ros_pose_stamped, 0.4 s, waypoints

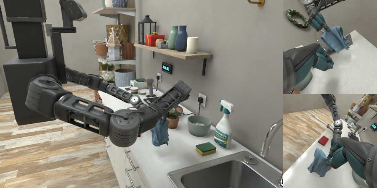R 560 -191 1107, -11 -3 -99, -5 100 -3, 0, tips 14 34 124, 17 50 125, 7 45 63, -10 43 56. L 582 -70 992, 19 -47 -86, -32 80 -50, 0, tips 14 -43 124, 22 -52 126, 4 -51 125, -13 -51 122. Base. Camera 134 -1006 1571, 34 88 -33, 93 -36 0
right_pose: {position: {x: 0.5597, y: -0.1907, z: 1.1070}, orientation: {x: 0.025, y: -0.998, z: 0.015, w: 0.057}}
right_gripper: {position: 0.0000}
right_thumb: {thumb_x: 0.0142, thumb_y: 0.0336, thumb_z: 0.1243}
right_index: {index_x: 0.0170, index_y: 0.0496, index_z: 0.1249}
right_middle: {middle_x: 0.0065, middle_y: 0.0448, middle_z: 0.0626}
right_ring: {ring_x: -0.0101, ring_y: 0.0428, ring_z: 0.0559}
left_pose: {position: {x: 0.5821, y: -0.0704, z: 0.9917}, orientation: {x: -0.182, y: 0.948, z: -0.255, w: 0.051}}
left_gripper: {position: 0.0000}
left_thumb: {thumb_x: 0.0143, thumb_y: -0.0429, thumb_z: 0.1243}
left_index: {index_x: 0.0216, index_y: -0.0520, index_z: 0.1260}
left_middle: {middle_x: 0.0040, middle_y: -0.0513, middle_z: 0.1247}
left_ring: {ring_x: -0.0127, ring_y: -0.0512, ring_z: 0.1218}
base: {forward: 0.0000, left: 0.0000, turn_left: 0.000}

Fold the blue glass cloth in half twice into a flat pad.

right_pose: {position: {x: 0.5881, y: -0.2223, z: 1.0522}, orientation: {x: -0.013, y: -1.000, z: -0.021, w: 0.004}}
right_thumb: {thumb_x: 0.0171, thumb_y: 0.0538, thumb_z: 0.1176}
right_index: {index_x: 0.0211, index_y: 0.0306, index_z: 0.1168}
right_middle: {middle_x: 0.0065, middle_y: 0.0449, middle_z: 0.0625}
right_ring: {ring_x: -0.0100, ring_y: 0.0420, ring_z: 0.0565}
left_pose: {position: {x: 0.5801, y: -0.0717, z: 0.9877}, orientation: {x: -0.184, y: 0.948, z: -0.254, w: 0.053}}
left_thumb: {thumb_x: 0.0153, thumb_y: -0.0473, thumb_z: 0.1230}
left_index: {index_x: 0.0214, index_y: -0.0491, index_z: 0.1249}
left_middle: {middle_x: 0.0041, middle_y: -0.0504, middle_z: 0.1241}
left_ring: {ring_x: -0.0127, ring_y: -0.0511, ring_z: 0.1218}
base: {forward: 0.0000, left: 0.0006, turn_left: 0.000}
